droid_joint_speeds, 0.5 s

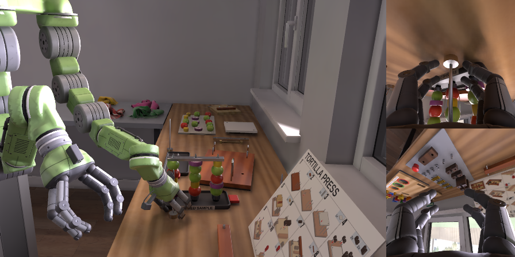R joints 44 -27 56 105 151 114 44, 425 -483 245, 57 -36 -74, 54 84 1, 53, tips 18 -35 146, 18 34 146, -18 34 146, -18 -34 146. L joints -44 21 32 35 112 113 151, 529 -59 28, 31 43 -85, -80 59 1, 44, tips 18 30 147, 18 -30 147, -18 -30 147, -18 30 147. Torso joints 737. Base. Camera 620 -1003 585, -4 96 -29, 100 5 2

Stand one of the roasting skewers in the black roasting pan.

[0.00, 0.00, 0.00, 0.00, 0.00, 0.00, 0.00, 0.58, 0.000, 0.000, 0.000, 0.000, 0.000, 0.000, 0.000, 0.000, 0.000, 0.000, 0.000, 0.000, 0.00, -0.02, -0.01, 0.02, 0.00, -0.03, 0.01, 0.91, 0.000, -0.029, -0.005, 0.000, 0.034, -0.005, 0.000, 0.034, -0.006, 0.000, -0.034, -0.006, 0.000, 0.000, 0.000, 0.000]
